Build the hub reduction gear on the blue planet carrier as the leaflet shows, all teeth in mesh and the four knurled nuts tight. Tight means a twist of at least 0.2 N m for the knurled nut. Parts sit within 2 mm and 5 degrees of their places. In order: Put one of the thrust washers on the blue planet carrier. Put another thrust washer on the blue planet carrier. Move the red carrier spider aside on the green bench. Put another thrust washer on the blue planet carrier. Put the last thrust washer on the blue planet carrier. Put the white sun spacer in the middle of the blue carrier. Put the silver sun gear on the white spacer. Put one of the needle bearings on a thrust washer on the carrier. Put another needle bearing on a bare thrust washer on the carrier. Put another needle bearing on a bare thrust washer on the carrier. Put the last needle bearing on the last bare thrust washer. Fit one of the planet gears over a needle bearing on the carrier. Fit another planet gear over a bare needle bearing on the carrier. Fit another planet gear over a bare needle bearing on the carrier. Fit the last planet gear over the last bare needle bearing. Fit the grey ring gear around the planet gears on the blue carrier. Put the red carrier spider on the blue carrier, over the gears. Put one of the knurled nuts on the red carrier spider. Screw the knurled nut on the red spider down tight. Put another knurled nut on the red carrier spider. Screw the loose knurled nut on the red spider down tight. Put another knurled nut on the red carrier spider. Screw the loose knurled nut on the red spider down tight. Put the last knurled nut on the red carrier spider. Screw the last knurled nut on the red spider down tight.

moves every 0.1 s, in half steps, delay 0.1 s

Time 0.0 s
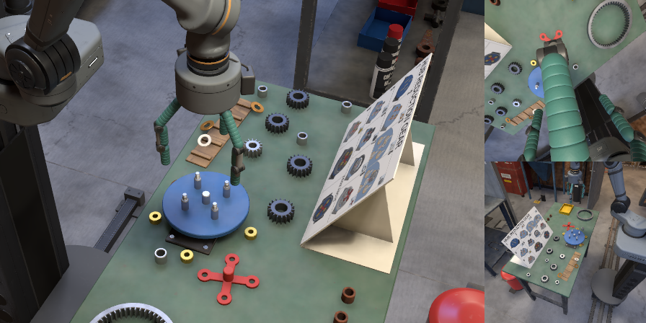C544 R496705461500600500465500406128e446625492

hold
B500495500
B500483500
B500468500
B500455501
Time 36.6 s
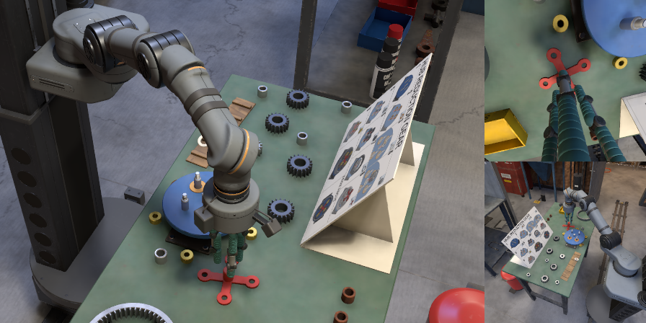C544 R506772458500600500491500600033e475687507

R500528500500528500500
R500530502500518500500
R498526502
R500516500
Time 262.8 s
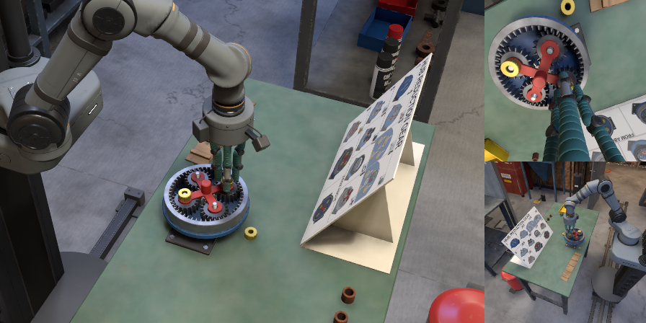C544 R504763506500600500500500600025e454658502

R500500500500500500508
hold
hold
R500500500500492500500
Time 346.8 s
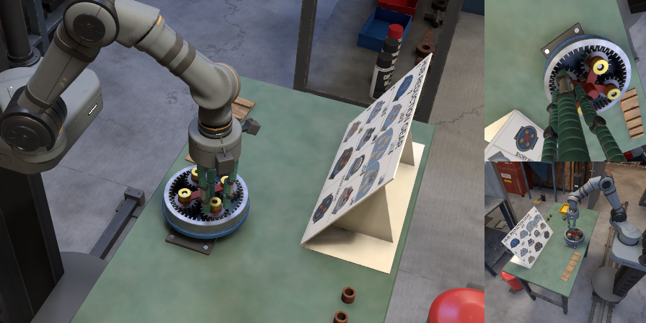C544 R498763490500600500400500508034e449657495

R500498500500380500500e496506496
R500498500500382500500
R498500500500382500500
R500502500500380500500
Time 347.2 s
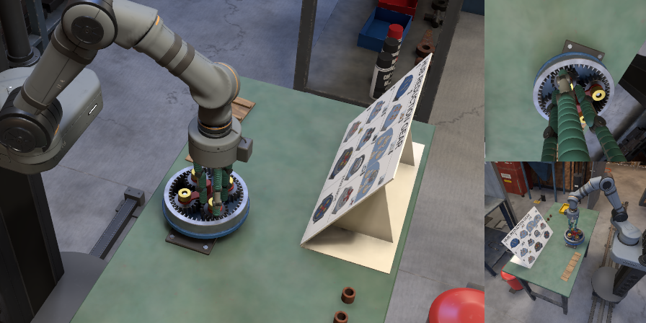C544 R498763490500600500432500427034e448657495

R502502500500380502500
R500500500500382502500
R500500500500382500500
R498500500500380500500
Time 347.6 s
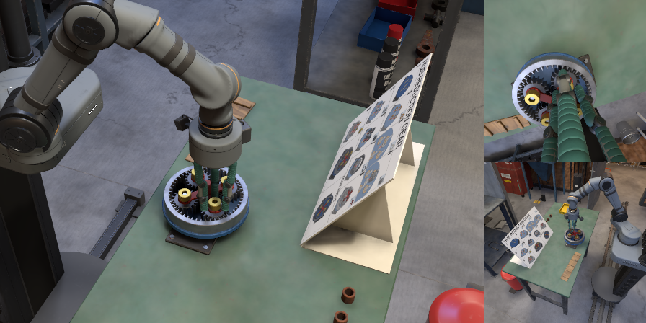C544 R498763490500600500525500403034e448658495

R500500500500380500500
R500500500500380502500
R500500500500380502500
R500500500500382500500
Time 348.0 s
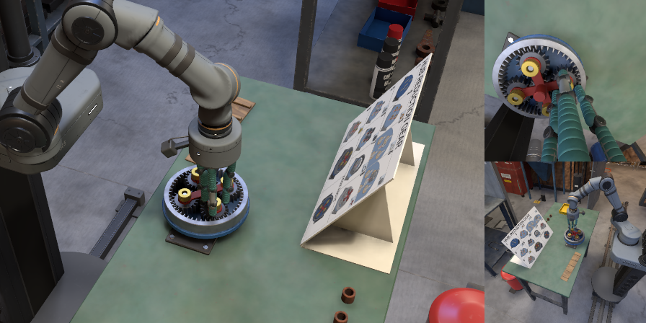C544 R498763490500600500592500460034e448658495

R500500498500380500500
R500500500500380500500e496504498
R500500500500398500485
R500500500500478500500
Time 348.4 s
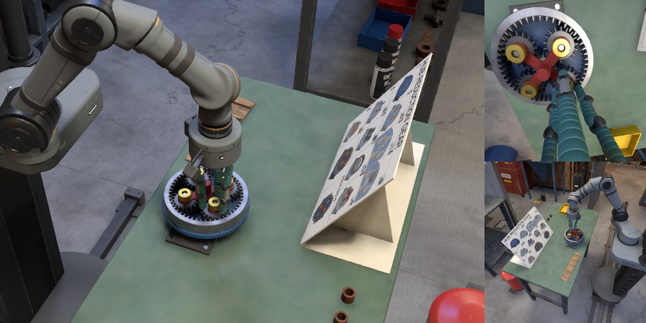C544 R498763490500600500593500536034e448658494

R500500500500564500500
R500500500500606500500
R500500498500614500500
R498498498500614500500
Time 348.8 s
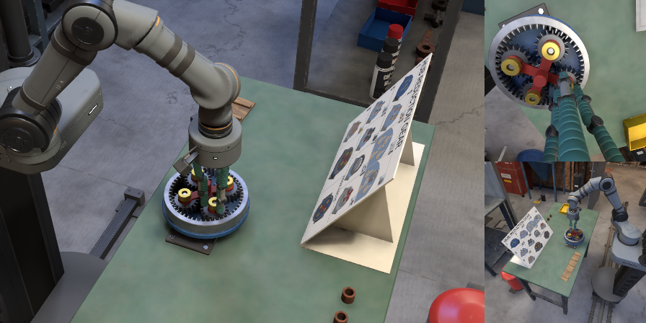C544 R498763490500600500600500492026e448658494

R498498498500614500500e498502498
R498498500500614500500
R498500500500612500500
R498500498500612500504
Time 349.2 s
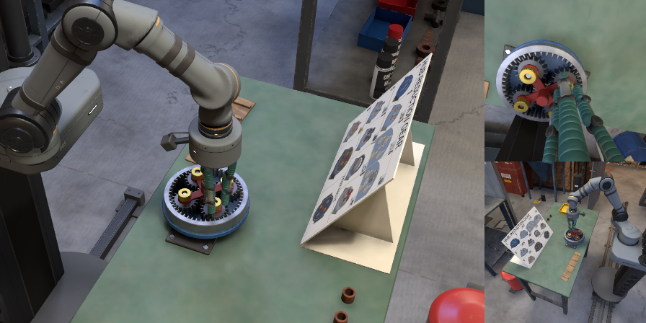C544 R498763490500600500559500419025e448658494

R498500498500614500500
R498500498500614500500
R498498498500612500500
R498498500500614500500e496502498
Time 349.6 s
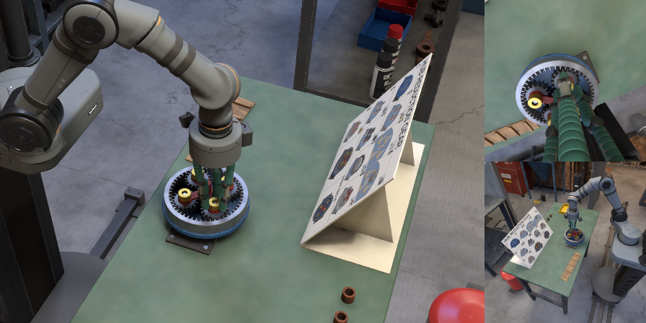C544 R498763490500600500479500402025e449657495

R498498500500614500500
R498498500500612500500
R500498500500612500500
R500498500500614500500
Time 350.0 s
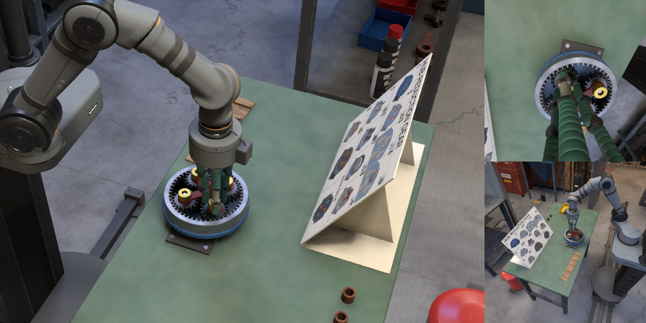C544 R498763490500600500413500451025e448658494

R500498500500614500500
R500498500500612500500
R500498500500614500500
R500498500500614500500
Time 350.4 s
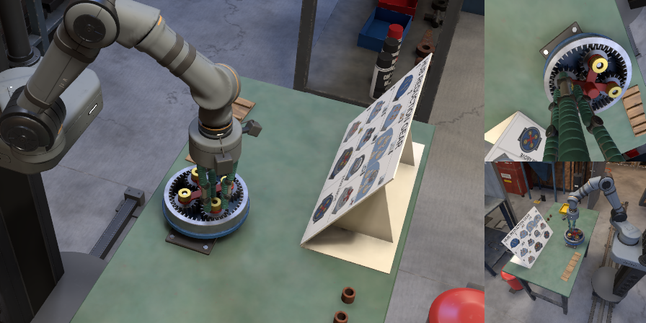C544 R498763490500600500406500534025e449657495

R500498500498614500500e498502500
R500498500498612500500
R500498498500606500500
R500498498500568500500
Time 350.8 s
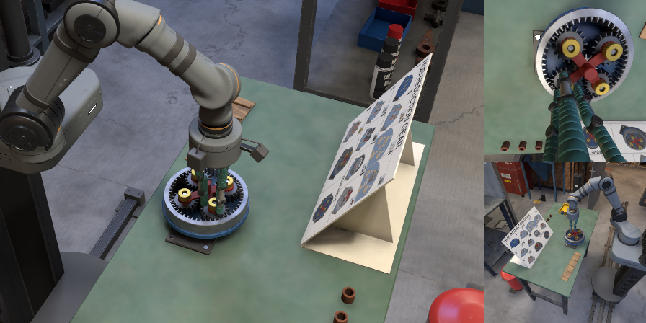C544 R498763490500600500462500593026e449657495

hold
hold
hold
R500500498500502500490
hold
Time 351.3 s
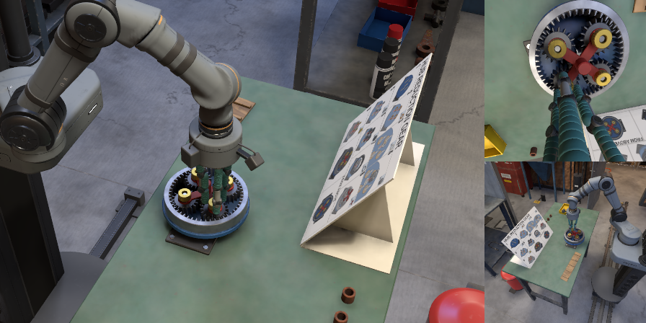C544 R498763490500600500481500598025e449657495

R500500498500508500500
R500500498500524500500
R500500498500526500500
R500500498500516500500
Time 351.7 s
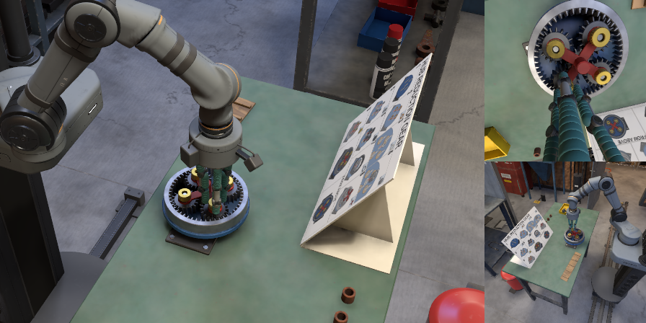C544 R498763490500600500489500599025e449657495

hold
hold
hold
hold
R500500500498502500514
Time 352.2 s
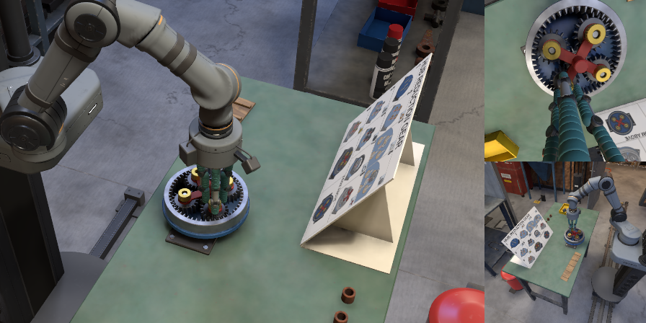C544 R498763490500600500495500600025e449657495

R500500500498502500509
R500500500500502500500
hold
R500490500
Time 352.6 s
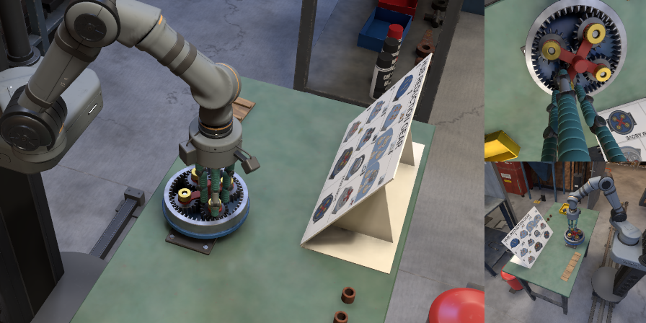C544 R498763490500600500496500600034e449657495

R500472500
R498450500500500500540
R498430500500500500540
R498420500500500500540
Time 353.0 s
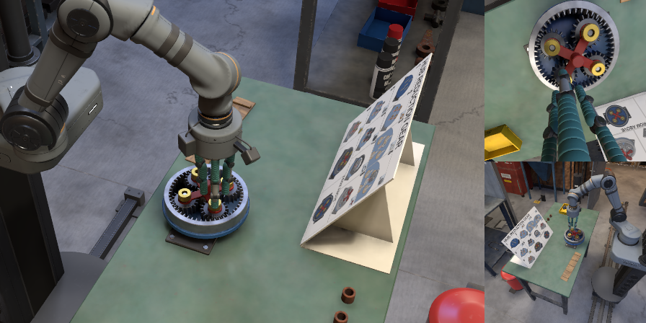C544 R498755490500600500496500600037e447655496

R500420502500500500540
R502428500500500502540
R502442500500500502533
R500464500
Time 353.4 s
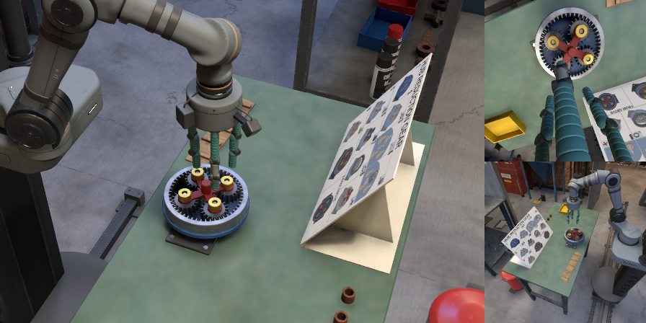C544 R498737490501600500496500600075e441651497

R500484500
hold
hold
hold
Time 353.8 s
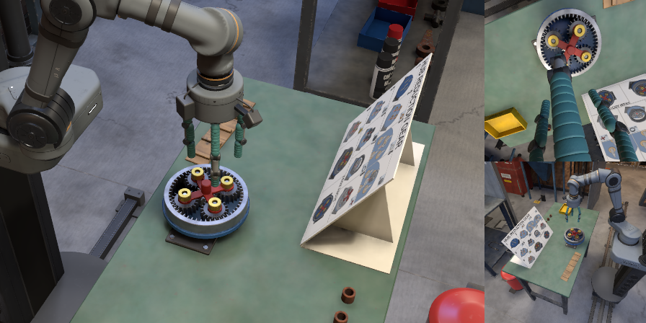C544 R498735490500600500496500600090e440651497

hold
hold
hold
hold
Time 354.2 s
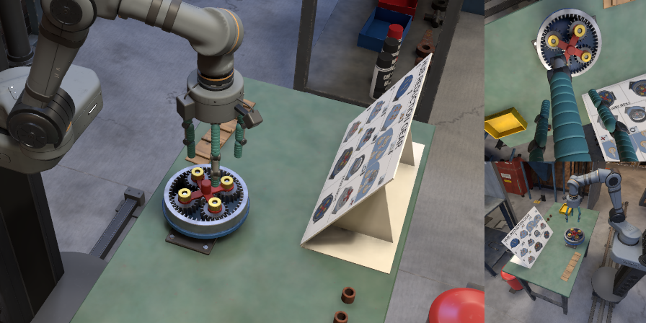C544 R498735490500600500496500600090e441651497

hold
hold
hold
hold
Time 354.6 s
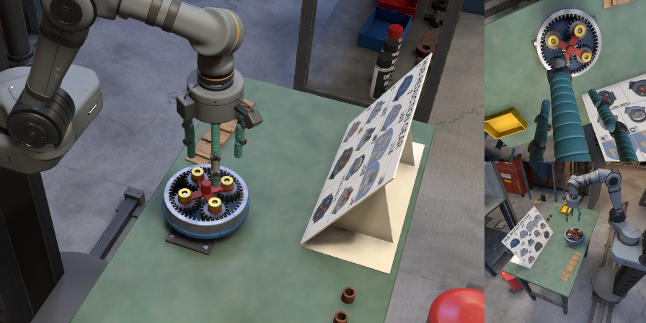C544 R498735490500600500496500600090e441651497

done
